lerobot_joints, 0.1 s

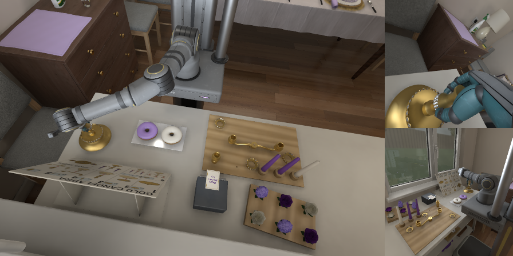R joints 3 84 -75 59 40 83 96, 415 -359 886, 1 0 -100, -88 -48 -1, 28, tips 12 18 104, 17 59 105, 3 58 105. Torso joints 576. Base. Camera 775 109 1597, -52 -3 -86, -15 99 5
{"j1.pos": 3.1, "j2.pos": 83.9, "j3.pos": -75.3, "j4.pos": 58.7, "j5.pos": 40.1, "j6.pos": 83.2, "j7.pos": 96.4, "grip.pos": 35, "thumb_x.pos": 12.0, "thumb_y.pos": 18.4, "thumb_z.pos": 104.5, "index_x.pos": 17.3, "index_y.pos": 59.5, "index_z.pos": 105.1, "middle_x.pos": 2.6, "middle_y.pos": 58.4, "middle_z.pos": 105.2, "t1.pos": 575.7, "forward.pos": 0.0, "left.pos": 0.0, "turn_left.pos": 0.0}

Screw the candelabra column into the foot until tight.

{"j1.pos": -1.5, "j2.pos": 82.5, "j3.pos": -75.1, "j4.pos": 66.4, "j5.pos": 39.5, "j6.pos": 75.1, "j7.pos": 86.9, "grip.pos": 38, "thumb_x.pos": 12.0, "thumb_y.pos": 16.5, "thumb_z.pos": 104.5, "index_x.pos": 17.3, "index_y.pos": 61.4, "index_z.pos": 105.1, "middle_x.pos": 2.6, "middle_y.pos": 60.4, "middle_z.pos": 105.2, "t1.pos": 576.0, "forward.pos": -0.1, "left.pos": 0.1, "turn_left.pos": 0.0}
